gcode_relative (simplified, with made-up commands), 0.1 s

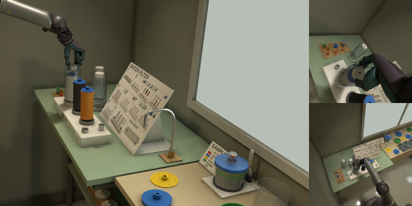R 595 120 237, -1 0 -100, 86 51 -1, 33, tips 13 22 124, 24 71 126, 6 70 125, -10 40 61, -21 40 55. Base. Camera 90 -1597 744, 46 82 -35, 89 -46 8

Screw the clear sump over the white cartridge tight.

G91 G1 X0.4 Y-0.5 Z0.0 A-0.4 B-0.1 C-10.4 S18.3
